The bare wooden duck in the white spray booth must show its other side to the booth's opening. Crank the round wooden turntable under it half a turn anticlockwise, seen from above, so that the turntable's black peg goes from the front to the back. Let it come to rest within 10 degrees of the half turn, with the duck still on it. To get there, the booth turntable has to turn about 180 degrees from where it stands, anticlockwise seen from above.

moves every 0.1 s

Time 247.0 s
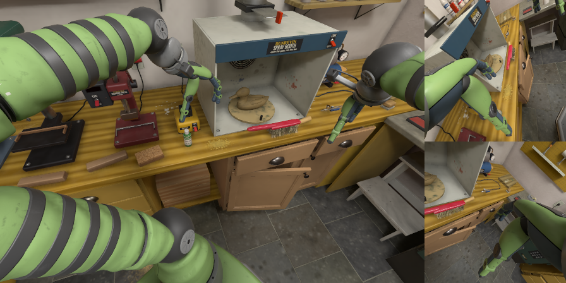C547 R593590350500600500571500571118t515472641i523610644m506610644e580525235 L490581362500600500429500429118t515527641i523390644m506390644e429530261

R500499499 L500499499m500501500
L503501501t500495502i500506500m500506500
L508503505500499500500t500489502i500512500m500512500
L518508511500498500500t500489502i500512500m500512500
L528513519500497500500t500492503i500512500m500512500
L538519526500495500500t500490500i500512500m500512500
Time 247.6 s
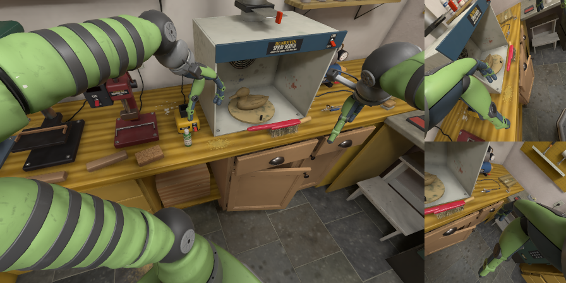C547 R593590350500600500571500571118t515472641i523610644m506610644e580525235 L494583366500600500431500428097t515516644i523404644m506404644e432528265

L545522531501493500500t500492499i500512500m500512500
L549525534501492500500i500512500m500512500
L550526536501491500500t500495500i500512500m500512500
L550526537501490499500t500492499i500512500m500512500
L549526537501490499500t500491500i500505500m500505500
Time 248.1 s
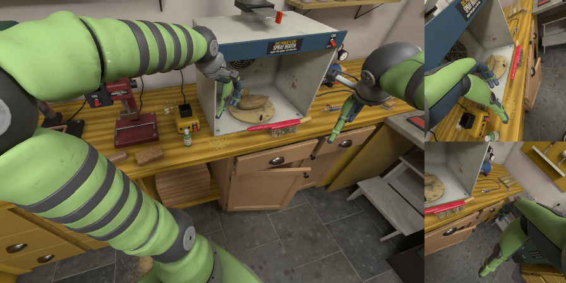C547 R593590350500600500571500571118t515472641i523610644m506610644e580525235 L513593380499600500439499420067t515506645i523424644m506424644e444521283

L547526536502490498500t500493501i500505500m500505500
L544525535503490497500t500491501
R500499498 L540524533505490496500t500490501i500503500
L537522531505491496500t500498500
L534521529506492496500t500493501i499507498m500504499
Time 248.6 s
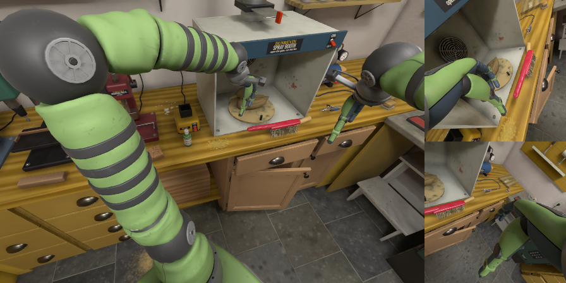C547 R592595352500600500571500571118t515472641i523610644m506610644e579530237 L530609397502600503451504413050t515494646i523429644m506429644e453525307

L531521529506493496500t500498500i500501500m500501500
L530522531506493496500t500496500i500498500
L529525535506493496500t500492501i500502500m500501500
L526527538506493496500t500498500i500498500m500499500
L521528540506493497500
